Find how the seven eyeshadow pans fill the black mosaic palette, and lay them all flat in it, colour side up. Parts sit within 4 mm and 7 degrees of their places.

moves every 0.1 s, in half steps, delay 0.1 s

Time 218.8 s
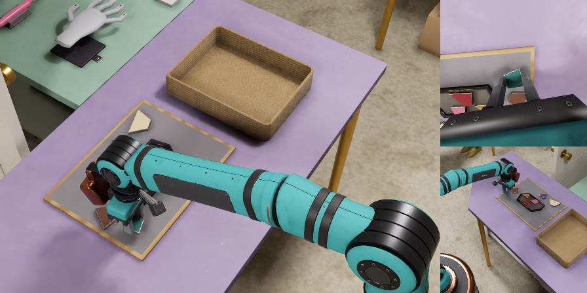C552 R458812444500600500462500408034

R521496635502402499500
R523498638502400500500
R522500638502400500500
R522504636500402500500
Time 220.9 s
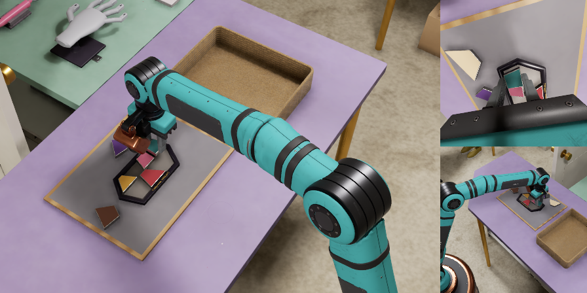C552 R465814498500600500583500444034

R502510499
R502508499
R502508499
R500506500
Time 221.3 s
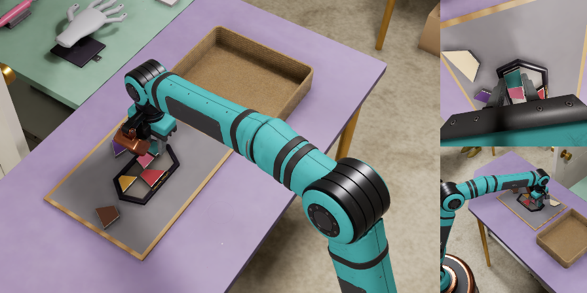C552 R465816499500600500583500444034

R498504501
R497500502
hold
hold
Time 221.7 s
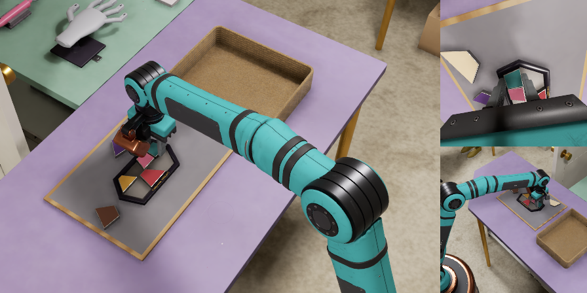C552 R465817499500600500583500444034

hold
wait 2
R502498499500498500515
hold
hold
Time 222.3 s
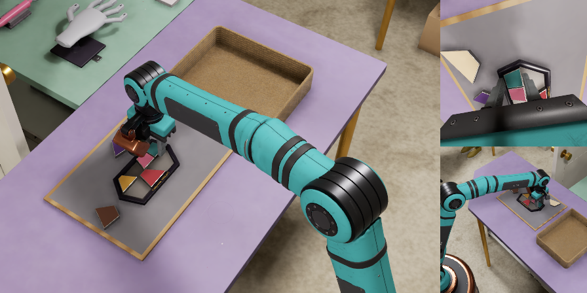C552 R465817499500600500584500445048

hold
R501492497
R501484497
R498474504500498500500
R495470515500494500500
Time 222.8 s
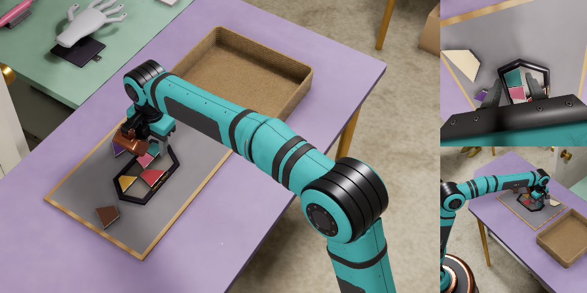C552 R465816499500600500584500445049

R485472539500484500500
R471478570500470500500
R462490592500460500500
R460504596500458500500
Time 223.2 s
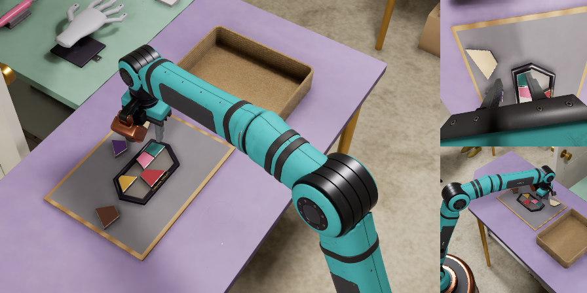C552 R461811508500600500590500457049

R467510575500466500500
R479508548503478501500
R492502523502490501500
hold
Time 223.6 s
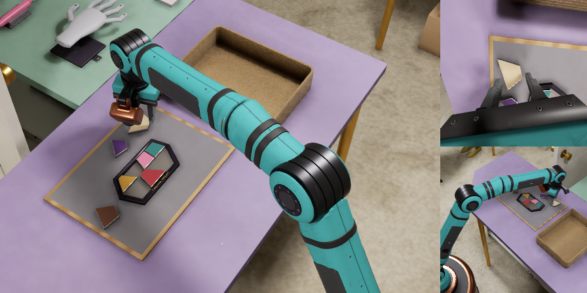C552 R455813521500600500597500476049

R500498502
R500498500500500500500
hold
hold
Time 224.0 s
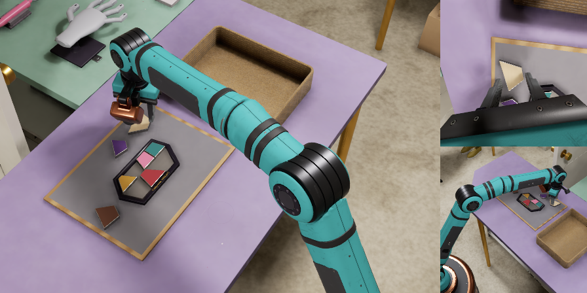C552 R455813522500600500597500476049

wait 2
R501506498500500500510
R500514498
R500520498
R500520500
